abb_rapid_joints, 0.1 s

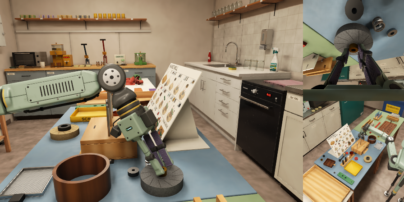R joints 72 96 -83 66 -104 73 -146, 824 -471 53, 41 -31 -86, 61 79 1, 26. Torso joints 594. Base. Camera 683 -918 337, 25 94 -25, 97 -26 -1
MoveAbsJ [71.8,96.2,-83.0,66.3,-104.0,72.6,-145.7], vmax, fine, tool0;
g_MoveTo 25.6;
Set_torso [594.3];
Set_base [0.0,0.0,0.0];

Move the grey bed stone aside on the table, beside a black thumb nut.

MoveAbsJ [71.7,96.2,-83.0,66.2,-104.0,72.5,-145.7], vmax, fine, tool0;
g_MoveTo 37.8;
